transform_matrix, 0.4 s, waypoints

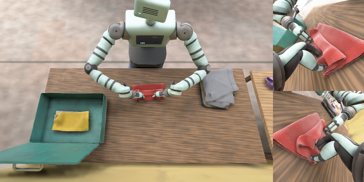R 472 -74 21, 0 0 -100, -3 100 0, 32, tips 12 16 105, 17 64 106, 3 58 106. L 463 80 21, -1 0 -100, -5 100 0, 36, tips 12 -14 105, 18 -61 106, 3 -65 106. Base. Camera 808 -77 1135, -33 -1 -94, -1 100 -1
right matrix: -0.999 -0.033 0.003 0.472 -0.033 0.999 0.004 -0.074 -0.003 0.003 -1.000 0.021; gripper: 0.032; thumb: 0.012 0.016 0.105; index: 0.017 0.064 0.106; middle: 0.003 0.058 0.106
left matrix: -0.999 -0.054 -0.005 0.463 -0.054 0.999 -0.003 0.080 0.005 -0.003 -1.000 0.021; gripper: 0.036; thumb: 0.012 -0.014 0.105; index: 0.018 -0.061 0.106; middle: 0.003 -0.065 0.106
base: 0.000 0.000 0.000

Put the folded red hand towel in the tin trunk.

right matrix: -0.999 -0.033 0.007 0.472 -0.033 0.999 -0.001 -0.075 -0.007 -0.002 -1.000 0.018; gripper: 0.012; thumb: 0.012 0.022 0.105; index: 0.017 0.056 0.106; middle: 0.003 0.055 0.105
left matrix: -0.999 -0.049 0.001 0.463 -0.049 0.999 -0.006 0.081 -0.001 -0.007 -1.000 0.018; gripper: 0.018; thumb: 0.013 -0.021 0.105; index: 0.018 -0.058 0.105; middle: 0.003 -0.063 0.105
